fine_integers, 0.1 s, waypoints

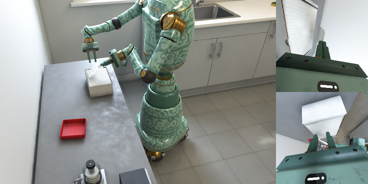R 512 -73 907, -1 67 -75, -100 -3 -1, 28. L 459 46 930, 94 3 -34, 34 1 94, 0. Base. Camera 597 1443 1705, -21 -78 -58, -97 26 0
51217,-7282,90682,-18280,17670,6894,2799,45894,4558,93023,14459,14879,10477,16,0,0,0

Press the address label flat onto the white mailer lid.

51214,-7243,90685,-18266,17686,6880,2799,45353,3154,92777,14511,14791,10516,0,19,-59,-2
